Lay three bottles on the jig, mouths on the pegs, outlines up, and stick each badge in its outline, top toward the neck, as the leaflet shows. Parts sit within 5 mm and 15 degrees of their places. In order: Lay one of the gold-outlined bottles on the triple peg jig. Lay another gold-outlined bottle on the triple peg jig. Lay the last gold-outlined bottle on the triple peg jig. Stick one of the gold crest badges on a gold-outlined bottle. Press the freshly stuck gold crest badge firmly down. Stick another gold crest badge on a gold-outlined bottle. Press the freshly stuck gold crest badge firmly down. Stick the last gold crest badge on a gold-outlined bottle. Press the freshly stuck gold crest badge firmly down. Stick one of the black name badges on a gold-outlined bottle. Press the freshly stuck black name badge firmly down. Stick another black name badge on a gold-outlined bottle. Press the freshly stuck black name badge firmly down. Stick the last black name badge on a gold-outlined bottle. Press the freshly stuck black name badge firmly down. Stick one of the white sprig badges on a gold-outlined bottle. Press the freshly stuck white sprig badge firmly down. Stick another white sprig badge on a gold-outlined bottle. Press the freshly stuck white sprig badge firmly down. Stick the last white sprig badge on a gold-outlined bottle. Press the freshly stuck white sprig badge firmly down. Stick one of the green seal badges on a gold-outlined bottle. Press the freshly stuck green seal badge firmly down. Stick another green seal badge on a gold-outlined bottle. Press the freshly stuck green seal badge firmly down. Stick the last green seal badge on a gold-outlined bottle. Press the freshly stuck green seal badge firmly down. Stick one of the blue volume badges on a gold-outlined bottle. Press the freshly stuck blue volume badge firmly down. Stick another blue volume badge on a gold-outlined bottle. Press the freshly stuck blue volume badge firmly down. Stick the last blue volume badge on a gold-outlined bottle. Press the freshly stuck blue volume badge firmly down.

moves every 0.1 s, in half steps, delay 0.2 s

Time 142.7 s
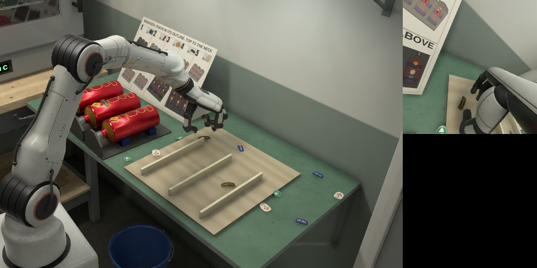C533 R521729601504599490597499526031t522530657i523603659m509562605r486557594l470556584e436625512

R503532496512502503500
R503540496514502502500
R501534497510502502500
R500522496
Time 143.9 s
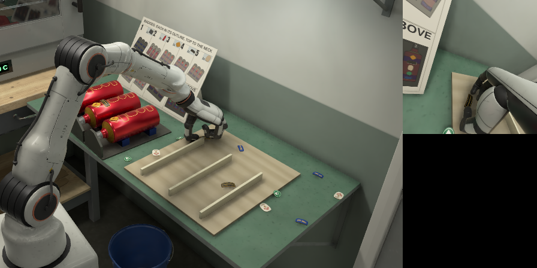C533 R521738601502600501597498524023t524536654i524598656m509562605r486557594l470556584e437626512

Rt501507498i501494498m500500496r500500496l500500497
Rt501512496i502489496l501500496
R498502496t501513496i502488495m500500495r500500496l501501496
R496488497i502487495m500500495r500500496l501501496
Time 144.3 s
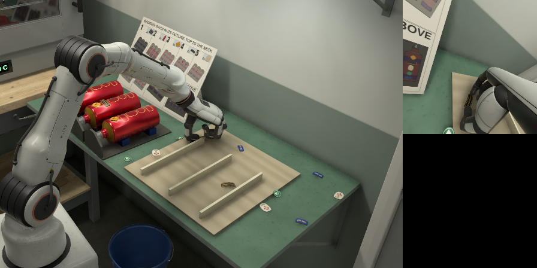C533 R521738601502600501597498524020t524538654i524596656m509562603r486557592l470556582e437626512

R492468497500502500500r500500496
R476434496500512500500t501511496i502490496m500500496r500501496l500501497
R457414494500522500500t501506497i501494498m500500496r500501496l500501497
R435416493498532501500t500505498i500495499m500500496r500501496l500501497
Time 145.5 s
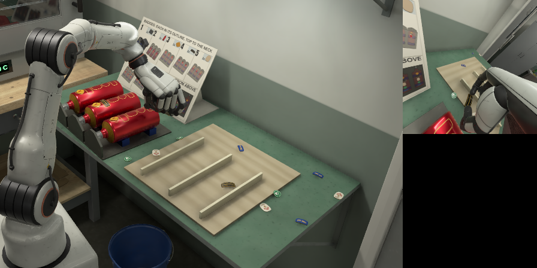C533 R482712598503600501590498456021t524538655i524595657m509564589r486560580l469559572e421620510

R377496487497542504500
R402504489498528505500
R430514491498516505500
R460514495497508504500
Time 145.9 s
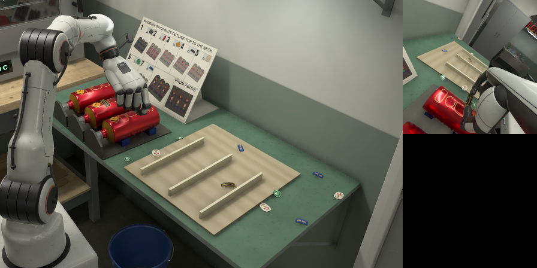C533 R456710596503600500570498428021t524538655i524595657m509564589r486561579l469559572e415623516

R486508498
R496504497t500508497i501492497
Rt500505498i501495498
R501498497499500503500t500504499i501496499m500500501
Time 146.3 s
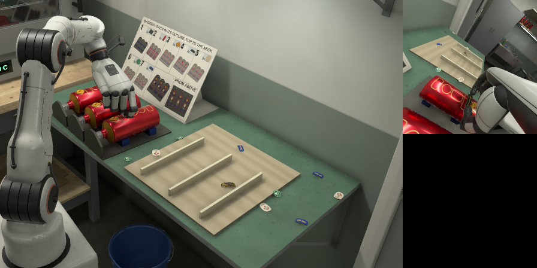C533 R449713596502600499566498425021t524538655i524595657m509564589r486561579l469559572e413623517

Rr500500501l501500501
Rm500499502
hold
hold
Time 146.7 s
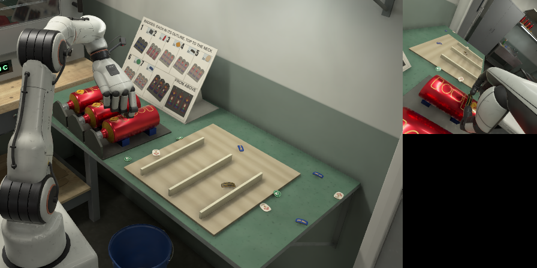C533 R449713595500600499566499425021t524538655i524595657m509564590r486561580l469559573e413624518

R501506497503500501500
R501512497t500503499i500497499r500500501
R501512497503498501500t500501500i500499500r500500501
R501512497t500499500i500501500r500500499
Rt500498500i500502500r500500499
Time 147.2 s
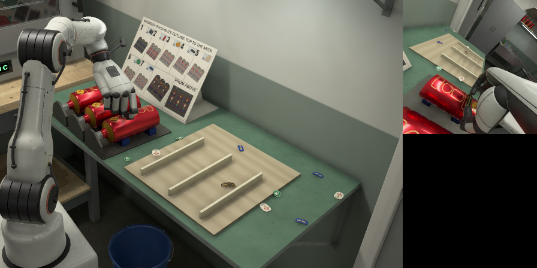C533 R449715595500600500566500425020t524538655i524595657m509563591r486561581l469559573e413624517

Rt500497500i500503500
Rt499494501i499506500m500499505r500498503l500499502
R500494500503500501500m500500508r500495505l500500505
R494476505507500506500i499503500m500500509r500498508l500499505
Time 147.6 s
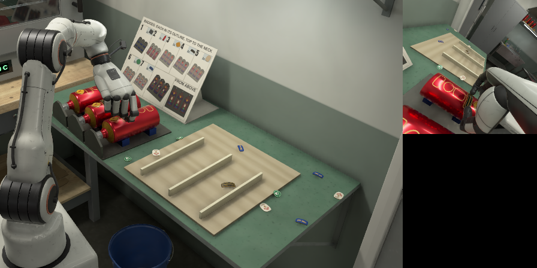C533 R449716595500600500566500425023t523536655i524597657m509563591r486560581l469559573e413623517

R484460514515500513500t500499500m500500508l500499504
R471470527519500517500m500499506r500500504l501496505
R463492533520500519500m500499504r500500503l501497505
R475504523518500514500r500500503
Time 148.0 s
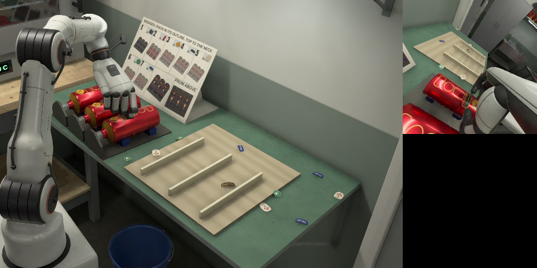C533 R447712598495600506566508425030t523531656i523602657m509563601r486557588l469558579e413622515

R494506505514500511500m500500501r500500503l500500502
R502508495r499500503
R502510495
Rl501500501
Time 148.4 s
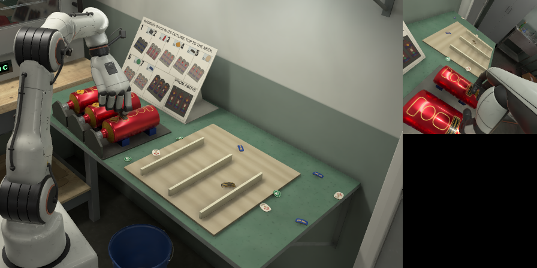C533 R441712604484597518565524427029t523531656i523602657m509562605r486557592l470555584e414620512

hold
R501496497
R502488495
R505490491
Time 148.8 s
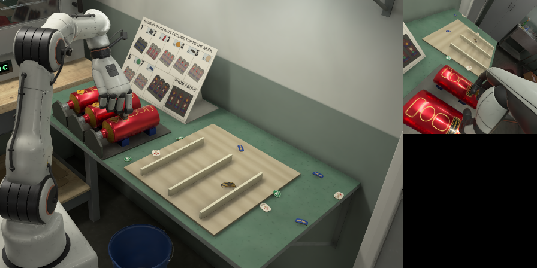C533 R441713603484597519564525428029t523531656i523601656m509562605r486557594l470555585e414620511

R507498488
R505508491
R503510496
R501506497
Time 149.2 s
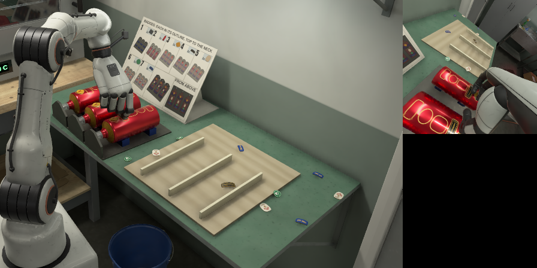C533 R443712602483597519564525428029t523531656i523602657m509562605r486557594l470555585e414619510

hold
hold
R503498496
R510490493t500503499i500498501
R533484476500504500500t501505499i501495500
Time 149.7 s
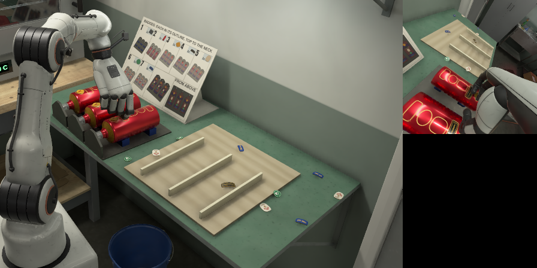C533 R443713602484597519564525427029t523531656i523601656m509562605r486557594l470555585e414619510

R560480458499510498500i501496499
R584488443496518497500t501504500i501497500
R596500432494526496500t500503499i500498499r500500499l500500499
R602510430492530497500t500501500i500499500l500501500
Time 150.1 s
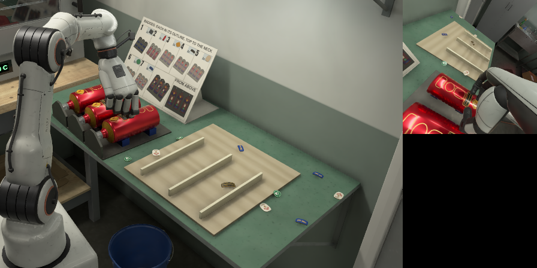C533 R450710597485597519562524425023t524535655i524597656m509562605r486557594l470555585e416618507

R599514433491534495500t500501499i500498499l500500499
R598518432488540493500t501504499i501495499m500500496r500501496l501501497
R596518432488542493500t501500500i500499500m499500500r501500500l501500500
R599520433488546493500t500499501i499502501m500500501r500500501
